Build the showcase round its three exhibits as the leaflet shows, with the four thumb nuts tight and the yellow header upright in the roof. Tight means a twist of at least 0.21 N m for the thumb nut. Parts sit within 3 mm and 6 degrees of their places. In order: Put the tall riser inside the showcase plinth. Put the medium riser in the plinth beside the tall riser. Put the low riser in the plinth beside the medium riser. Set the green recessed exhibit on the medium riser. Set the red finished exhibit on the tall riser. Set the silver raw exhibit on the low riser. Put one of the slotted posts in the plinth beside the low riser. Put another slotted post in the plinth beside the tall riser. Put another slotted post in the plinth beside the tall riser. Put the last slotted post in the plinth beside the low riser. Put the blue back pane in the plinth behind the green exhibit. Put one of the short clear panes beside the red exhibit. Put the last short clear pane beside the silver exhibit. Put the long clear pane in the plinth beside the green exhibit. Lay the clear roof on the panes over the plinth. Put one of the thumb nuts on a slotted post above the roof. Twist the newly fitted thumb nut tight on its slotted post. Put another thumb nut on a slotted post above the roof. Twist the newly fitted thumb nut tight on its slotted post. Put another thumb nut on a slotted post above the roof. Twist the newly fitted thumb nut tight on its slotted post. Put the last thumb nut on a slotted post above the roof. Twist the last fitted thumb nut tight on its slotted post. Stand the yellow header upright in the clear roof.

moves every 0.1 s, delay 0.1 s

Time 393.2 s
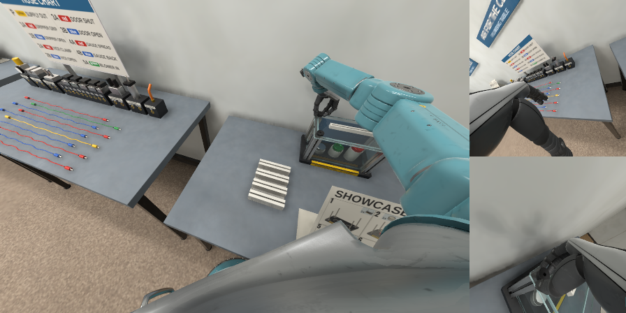C552 R597606394500600500599500512023t515527625i524566626m506565626e587550319 L382544283500600500535500406096t515512623i521394624m504394625e371544210 E480552

R500501498500453500500t500497500i500504500m500504500
R500501499500450501500t500494500i500506500m500506500
R500500499500449501500t500495500i500504500m500505500
R500500499500449501500
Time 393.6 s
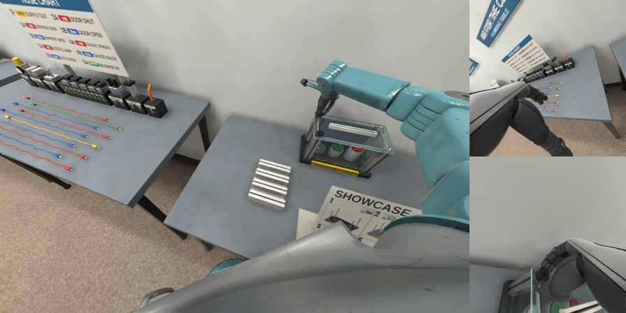C552 R597606394501600500572500569031t515524625i524570625m506570626e605548309 L382544283500600500534500406096t515512623i521394624m504394625e371544210 E480552

R500500499500451501500
R499499500500454501500
R500499501500458501500
R500499501501460501500e500499501
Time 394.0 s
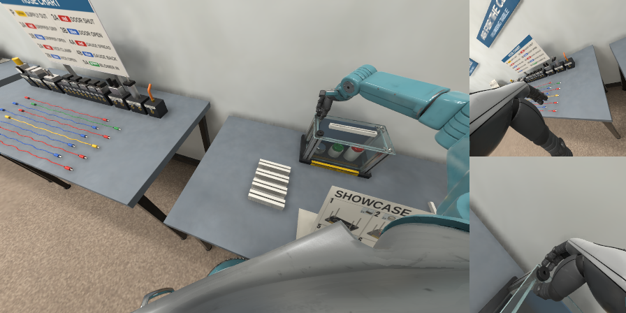C552 R597607394500600499511501599036t515521624i524572625m506573626e614546301 L382544283500600500535500406096t515512623i521394624m504394625e371544210 E480552

R500500501501461501500
R501500501500462500500
R500500501500462500500
R499500500501471500500
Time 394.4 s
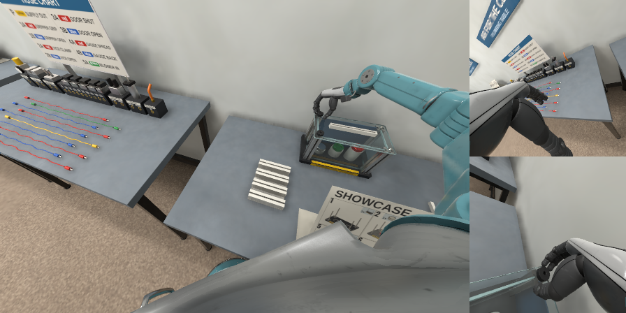C552 R598606394500600499457501590036t515521624i524572625m506573626e612547303 L382544283500600500534500406096t515512623i521394624m504394625e371544210 E480552

R499500500501486500500
hold
hold
hold
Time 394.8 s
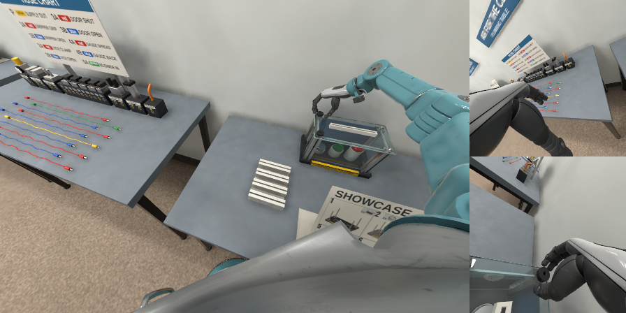C552 R597606394500600500435500576036t515521624i524572625m506573626e606549308 L382544283500600500534500406096t515512623i521394624m504394625e371544210 E480552

R499501500t500504500i500497500m500496500
Rt500506500i500496500m500494500
Rt500506500i500496500
R500500500500501500500t500505500i500496500m500494500
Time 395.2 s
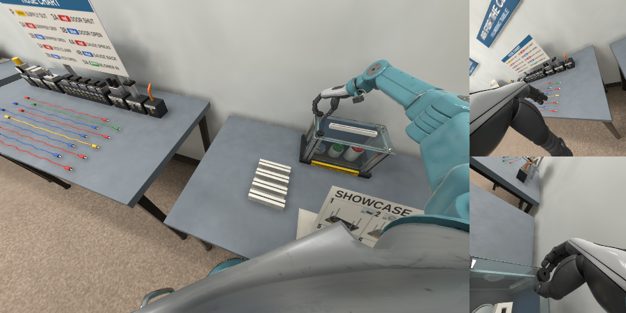C552 R597606394500600500435500576029t515525624i524569625m506569626e606549308 L382544283500600500534500406096t515512623i521394624m504394625e371544210 E480552

Rt500504500i500496500m500495500
R500500500500502500500t500504500i500496500m500499499
R501501500500504500500t500504499i499499500m500497499
R501501499500508500500t501511497i499497499m500494497
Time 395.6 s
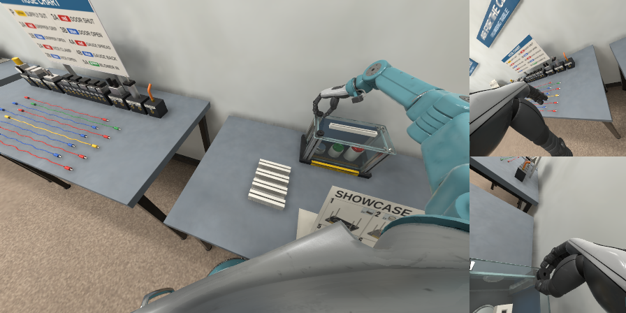C552 R597606394500600500437500578023t515528625i524565625m506566626e607549307 L382544283500600500535500406096t515512623i521394624m504394625e371544210 E480552

R501500499499519500500t501513496i499495498m500493497
R500500500500530500500i499494498m500492497
R500500500500535500500t502512496
R500500500501537500500t502514496i499493498m499491497
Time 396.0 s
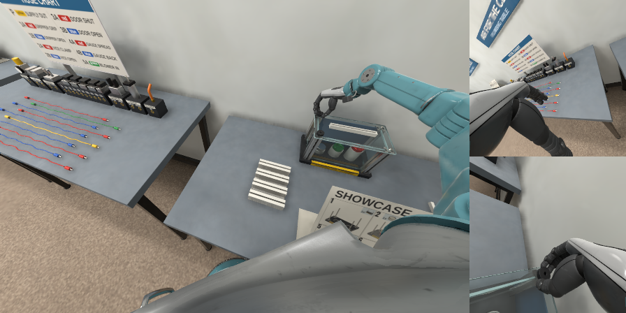C552 R597606394501600500464501593020t515530624i524565625m507566625e612548303 L382544283500600500534500406096t515512623i521394624m504394625e371544210 E480552

R500500500500537501500t502515495i498492498
R499500500500540501500
R500500500500546500500
R500500500500550500500i499492498m500491497
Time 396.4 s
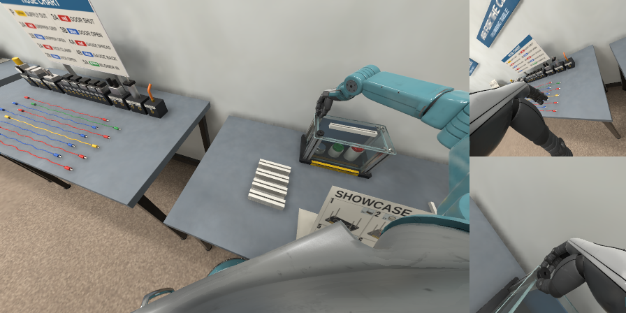C552 R597607394500600499519501598020t515530624i524565625m506565625e614546301 L382544283500600500535500406096t515512623i521394624m504394625e371544210 E480552

R500499501500550500500
R500499501500550500500
R500499501500550499500
R500500500500548499500
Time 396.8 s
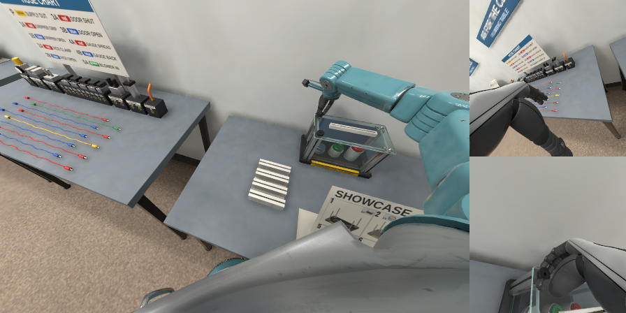C552 R597606394499600500579501561020t515529624i524564625m506564625e605548309 L382544283500600500535500406096t515512623i521394624m504394625e371544210 E480552

R500500500500545499500
R500499500500538500500
R500499500500521500500t502514496i499495498m500494497
R500499500500507499500t501511497i499496499m500495498
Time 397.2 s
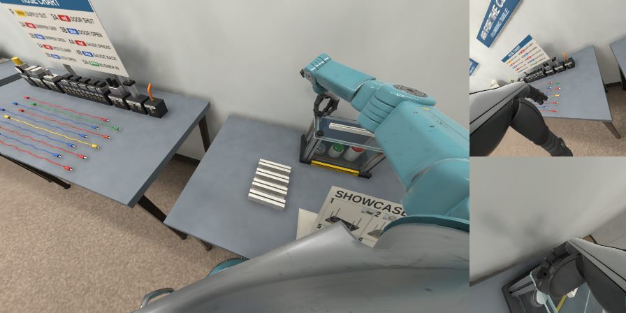C552 R597606394499600500600501507020t515529624i524564625m506564625e586550319 L382544283500600500535500406096t515512623i521394624m504394625e371544210 E480552

hold
Ri499496499
Rt501510498i499496499
R500500499500499500500t501504499i500498499m500498499
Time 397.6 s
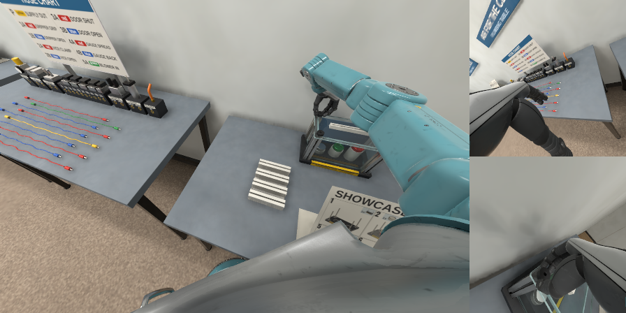C552 R597606394500600500600500504021t515529624i524565625m506565625e582550321 L382544283500600500534500406096t515512623i521394624m504394625e371544210 E480552

R500500499500498500500t501500500i500501500m500501500
R500500500500486500500t500499500e522497492
R501500500500470501500t500498500i500502500m500502500
R501500499500459501500t500498500i500502500m500502500
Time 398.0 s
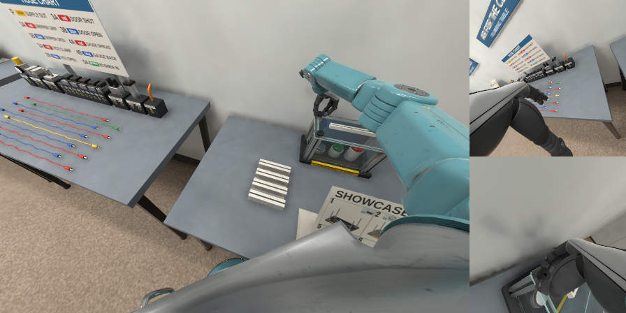C552 R597606394501600500598499518024t515527624i524566625m506566625e586550319 L382544283500600500535500406096t515512623i521394624m504394625e371544210 E480552

R501500499500453500500t500497500i500504500m500504500
R500500499500450500500t500495500i500504500m500505500
R499500499500449501500i500504500
R500500500500450501500
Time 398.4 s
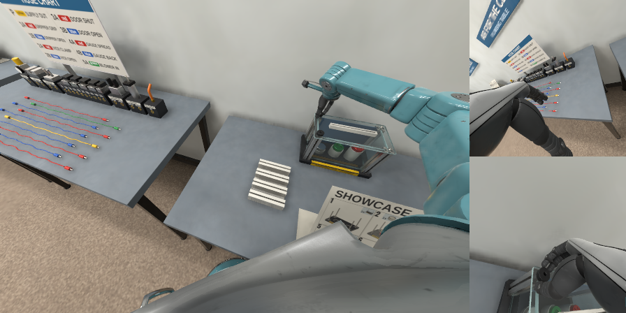C552 R597607394500600500558500581033t515523624i524571625m506571625e609548306 L382544283500600500534500406096t515512623i521394624m504394625e371544210 E480552

R501499500500452501500
R501499500500454501500
R501499501501457501500
R501499502501460501500e499499501
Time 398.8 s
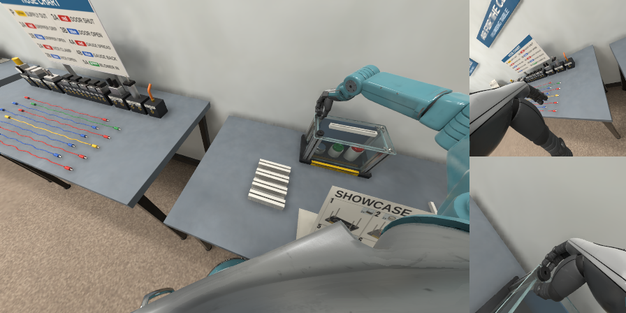C552 R597607393500600499503501600035t515522624i524572625m506572625e614547301 L382544283500600500535500406096t515512623i521394624m504394625e371544210 E480552

R501500501501462500500
R501499501500462500500
R501500501500461500500
R499500500501471501500
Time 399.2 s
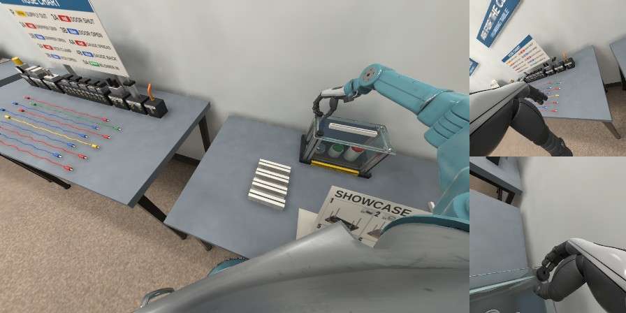C552 R598606394500600499450501587035t515522624i524572625m506572625e612548303 L382544283500600500534500406096t515512623i521394624m504394625e371544210 E480552

R498500500501487500500
R500500499500497499500
hold
hold
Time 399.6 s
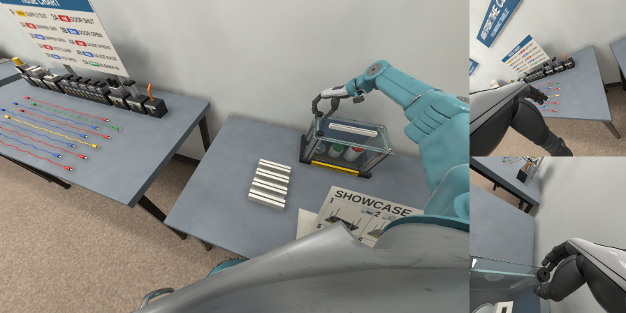C552 R597606394500600500435500576035t515522624i524572625m506572625e606550308 L382544283500600500535500406096t515512623i521394624m504394625e371544210 E480552

R500500501t500504500i500497500m500496500
R500500501500501500500t500505500i500491500m500495500
Ri500491500m500495500
R500500500t500504500i500496500m500495500
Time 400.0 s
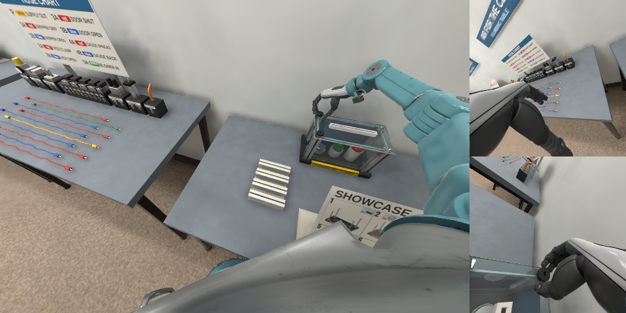C552 R597606394500600500435500576027t515525624i524567625m506568625e606550308 L382544283500600500535500406096t515512623i521394624m504394625e371544210 E480552

R500500500500501500500t500503500i499501500m500495500
R500500500500502500500t500503500
R500500499500504500500i499497499m500498499
R501500499500508500500t501509498i500493499m500496498
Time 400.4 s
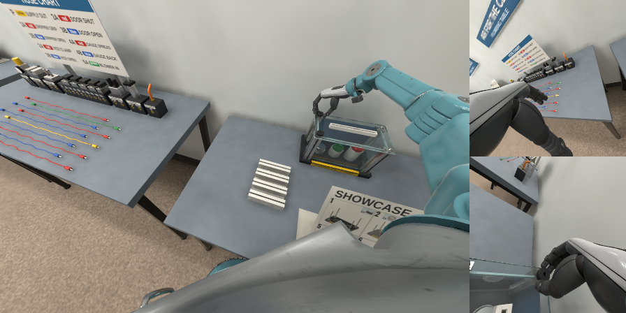C552 R597606394500600500437500578024t515527624i523567625m506565626e606550308 L382544283500600500535500406096t515512623i521394624m504394625e371544210 E480552

R501500500500519500500
R500500500500531500500t501510497m500494497
R500500499500537500500t502511497i499494498
R499500499500537500500t502513496i498492497m500493497
